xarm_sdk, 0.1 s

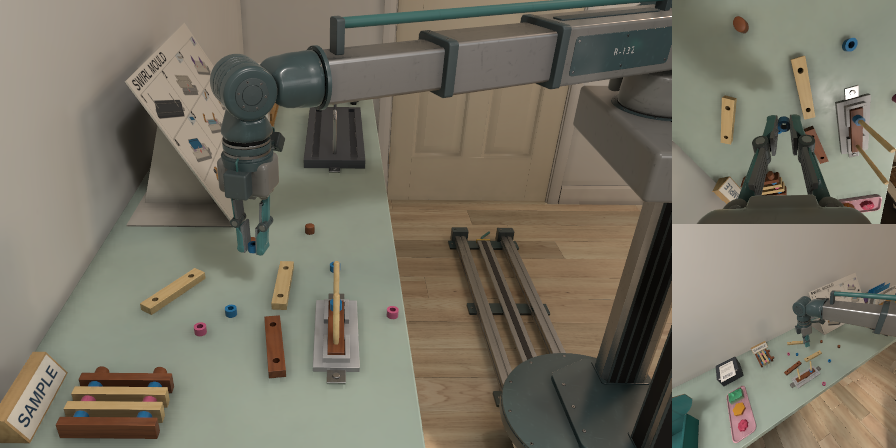R 766 342 89, 0 0 -100, -97 26 0, 15. Camera 649 1088 554, 0 -86 -50, -100 0 1
arm.set_servo_cartesian([766.1, 342.2, 89.4, -179.8, 0.2, -105.1])
arm.set_gripper_position(132)

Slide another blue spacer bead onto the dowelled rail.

arm.set_servo_cartesian([730.3, 383.3, 127.0, -180.1, 0.2, -105.1])
arm.set_gripper_position(1)
